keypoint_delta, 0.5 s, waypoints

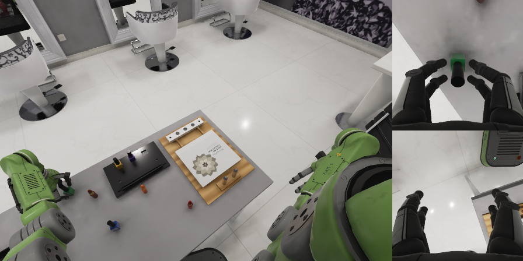R 445 687 291, 0 100 0, -96 0 -27, 126, tips 18 -74 147, 18 74 147, -18 74 147, -18 -74 147. L -575 804 292, 0 100 0, 20 0 -98, 42, tips 18 29 147, 18 -29 147, -18 -29 147, -18 29 147. Base. Head -15 52. Camera 838, 0 79 61, 100 0 0

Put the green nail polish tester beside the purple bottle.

R500500500 L500500500496500521504500479t500490500i500512500m500510500r500490500 B500500500
